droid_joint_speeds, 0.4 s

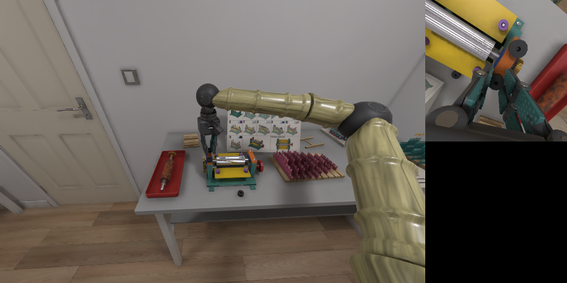R joints 107 32 89 108 107 93 -118, 652 -9 136, 0 0 -100, -26 96 0, 21. Torso joints 463. Base. Camera 138 -4 511, 83 -3 -55, -4 -100 0

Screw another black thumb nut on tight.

[0.16, -0.01, -0.18, 0.00, 0.10, -0.13, 1.96, 1.00, -0.004, 0.000, 0.000, 0.000]
